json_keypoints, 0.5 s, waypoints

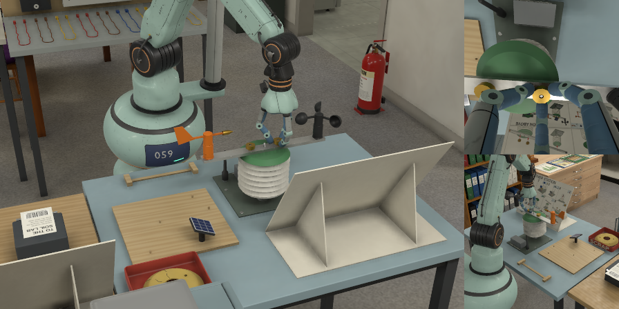R 411 210 186, 1 0 -100, 44 90 1, 23, tips 0 -20 147, 18 9 146, -15 10 147. Base. Camera 1753 -447 979, -81 32 -49, 37 93 0
{"arm": {"points": [410.6, 209.8, 306.2, 401.7, 191.2, 186.0, 420.7, 229.6, 186.3], "thumb": [0.0, -20.2, 146.6], "index": [17.7, 8.9, 146.0], "middle": [-15.4, 9.5, 146.6]}, "base": [0.0, 0.0, 0.000]}

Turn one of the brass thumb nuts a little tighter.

{"arm": {"points": [410.4, 209.6, 305.9, 399.9, 187.4, 185.7, 422.2, 233.3, 186.1], "thumb": [0.0, -23.6, 146.5], "index": [19.8, 10.6, 145.8], "middle": [-21.1, 11.9, 146.4]}, "base": [-0.1, 0.0, 0.000]}
